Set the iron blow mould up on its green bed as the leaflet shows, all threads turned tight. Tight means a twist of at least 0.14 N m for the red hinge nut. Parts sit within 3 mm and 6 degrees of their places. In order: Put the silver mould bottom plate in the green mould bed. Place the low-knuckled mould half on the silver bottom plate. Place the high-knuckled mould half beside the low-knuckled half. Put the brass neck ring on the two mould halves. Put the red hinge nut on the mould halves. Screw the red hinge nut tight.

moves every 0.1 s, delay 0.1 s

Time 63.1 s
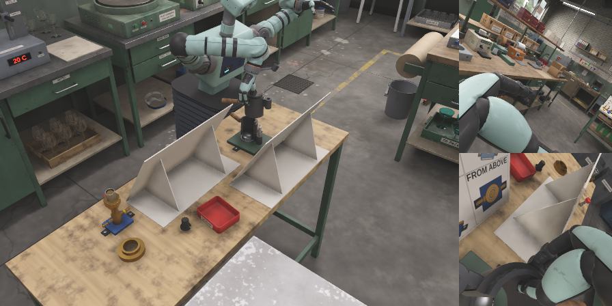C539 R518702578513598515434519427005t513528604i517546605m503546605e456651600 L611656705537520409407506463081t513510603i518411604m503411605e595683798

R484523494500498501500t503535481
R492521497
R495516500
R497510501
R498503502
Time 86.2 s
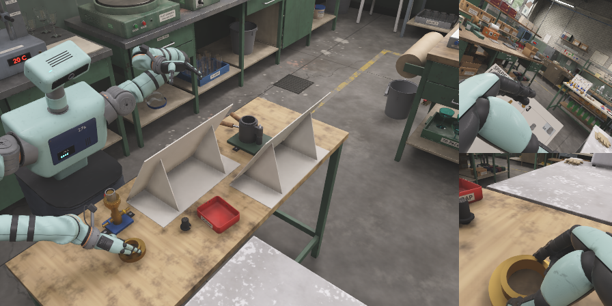C539 R422746441535579551582500443036t513508605i513575607m505537561e319688419 L464656542538520410408506462081t513510603i518411604m503411605e447683634

Ri501482499m500500497
R498496501t501523496i501483499
R498491501t501524496i500483499m500500497
R499486501
R499481501
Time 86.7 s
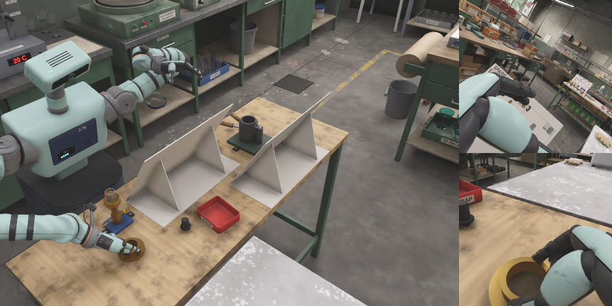C539 R422745441535579551582500443034t511508605i513572608m505537557e319687419 L464656542538520410408506462081t513510603i518411604m503411605e447683634

R499479501t504524496i501484499m500500498
R499481501
R499487501
Ri502484499m500501499
hold
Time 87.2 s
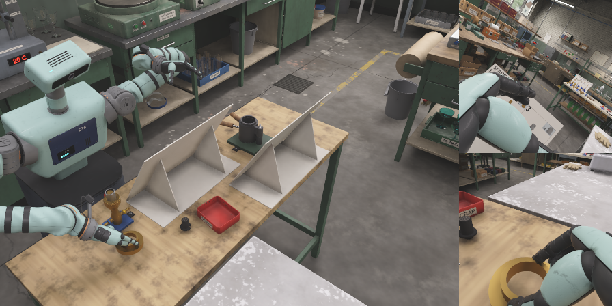C539 R423737441535579551582500443034t512508605i512572608m505537554e317682420 L464656542538520410408506462081t513510603i518411604m503411605e447683634

hold
R500490502
R502482503
R506476506
R510473508e511488503
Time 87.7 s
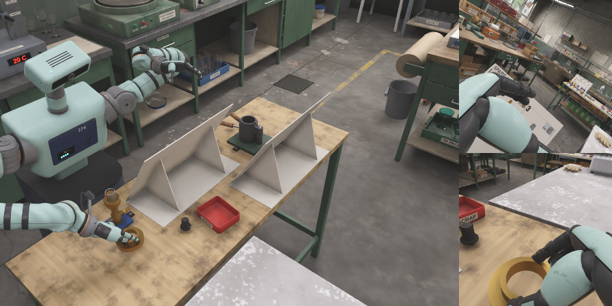C539 R424732442535579551582500443035t512508605i513572608m505538553e318681420 L464656542538520410408506462081t513510603i518411604m503411605e447683634

R513467510e513486505
R516462511e517484506
R519458513
R520454515
R520453516
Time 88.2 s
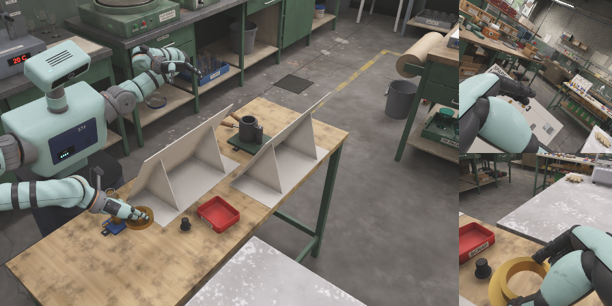C539 R433713448535579551582500443035t512508605i513572608m505538553e325672423 L464656542538520410408506462081t513510603i518411604m503411605e447682634

R520453515
R520453515
R520453516
R520453516500501499500
R519454516t504524496i500484499
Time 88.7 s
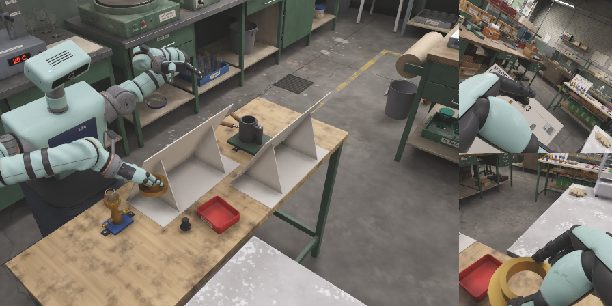C539 R445691455535579551582501443035t512508605i513572608m505538553e337663429 L464656542538520410408506462081t513510603i518411604m503411605e447682634

R517458515
R515463514
R514470513500501498500
R512480512
R507494507500501499500e510496509
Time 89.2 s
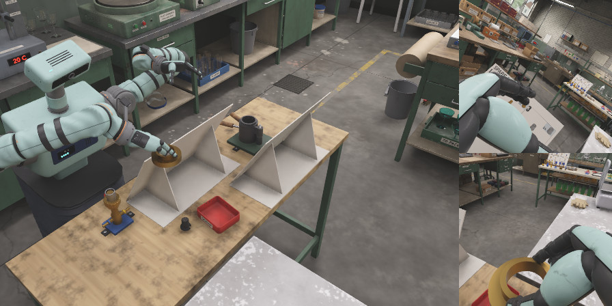C539 R456669464536578551581500442035t513508605i512572608m505538553e349655439 L465656542538520410408506462081t513510603i518411604m503411605e447682634

R502505503
R499505501
hold
hold
hold
